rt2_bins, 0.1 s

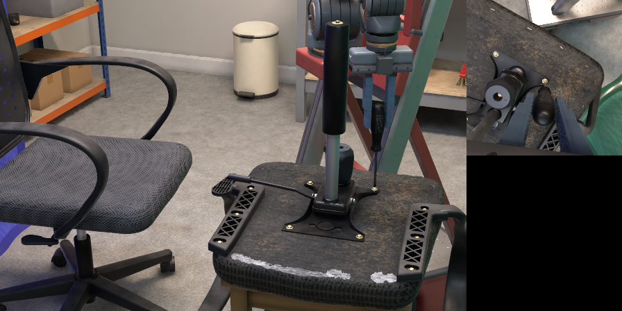R 254 476 803, 0 1 -100, -95 31 0, 33. Camera 1140 1846 1443, -34 -85 -41, -93 38 -2

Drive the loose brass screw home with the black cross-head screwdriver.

0 128 128 128 128 128 85 209
